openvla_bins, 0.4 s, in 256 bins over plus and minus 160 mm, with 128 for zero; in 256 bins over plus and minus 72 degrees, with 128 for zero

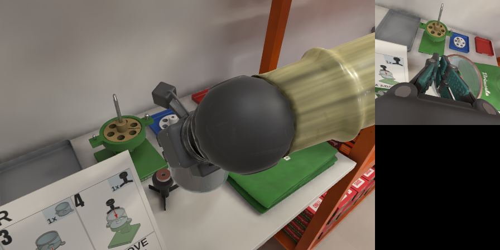R -30 37 432, -35 16 92, 86 -34 38, 5. Base. Camera 558, -2 -78 -63

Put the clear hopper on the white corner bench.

153 191 157 129 138 136 0 128 128 128
